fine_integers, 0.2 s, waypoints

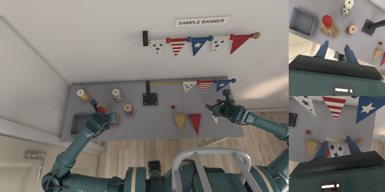R 453 -200 169, 56 11 -82, 35 -93 11, 60. L 365 363 243, 35 6 -94, 19 -98 0, 52. Base. Camera 136 146 990, 42 4 -91, -2 -100 -5
45268,-19952,16859,-29395,-5766,-9338,5987,36451,36265,24300,-30459,-2950,-5558,5189,0,0,0

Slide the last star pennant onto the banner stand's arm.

46234,-24959,18225,-29244,-5949,-10099,5687,36521,36226,24282,-30446,-2948,-5560,5189,-54,-38,0
